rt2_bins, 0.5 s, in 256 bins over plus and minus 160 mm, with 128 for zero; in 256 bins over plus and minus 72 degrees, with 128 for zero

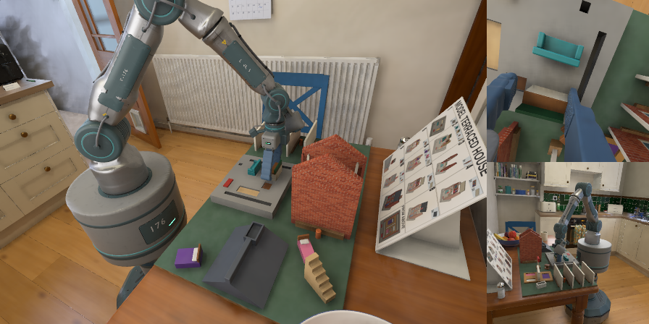R 405 347 808, -1 -1 -100, -16 99 -1, 79. Base. Camera 774 -278 1341, -52 63 -57, 81 58 -9

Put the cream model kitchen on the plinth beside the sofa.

0 127 129 148 128 128 129 40 128 128 128
